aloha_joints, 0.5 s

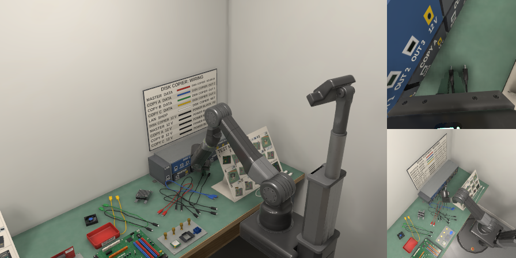R joints -3 61 85 -48 30 103, 666 -94 16, 22 -36 -91, -85 -52 0, 10. Torso joints 536. Base. Camera -664 1061 1189, 69 -57 -44, -65 -76 -4
[-0.055, 1.066, 1.479, -0.831, 0.529, 1.789, 0.09, 0.536, 0.000, 0.000, 0.000]

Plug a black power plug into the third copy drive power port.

[-0.033, 1.018, 1.485, -0.750, 0.535, 1.657, 0.00, 0.536, 0.000, 0.000, 0.000]
